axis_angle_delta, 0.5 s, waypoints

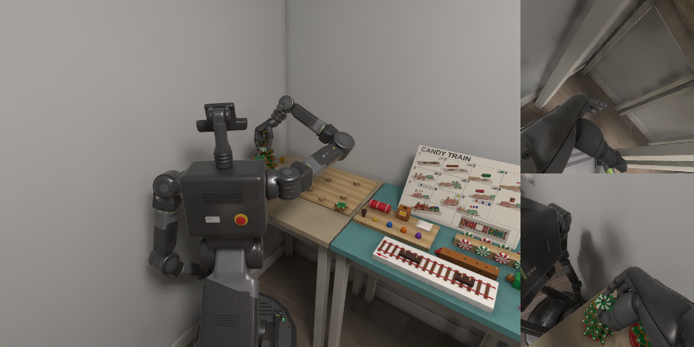R 343 -113 1124, -41 5 -91, 12 99 0, 15, tips 15 25 124, 15 64 125, 6 45 64, -10 42 57, -22 42 52. L 180 0 494, -18 -96 -22, -94 10 33, 96, tips 15 12 123, 21 -106 124, 4 -106 125, -13 -107 122, -28 -104 102. Base. Camera -873 -218 1670, 87 9 -49, 7 -100 -6

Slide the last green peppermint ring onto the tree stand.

right position: 1.5 1.8 -0.2; rotation: 0.45 -0.44 -0.78 0.7; gripper: 0.0; thumb: 0.1 0.7 -0.1; index: 0.1 -0.7 -0.2; middle: 0.0 -0.1 0.0; ring: 0.0 0.1 -0.1; little: 0.0 0.0 -0.1
left position: 0.0 0.0 0.0; rotation: -0.22 -0.97 0.12 0.1
base: 0.0 0.0 0.0
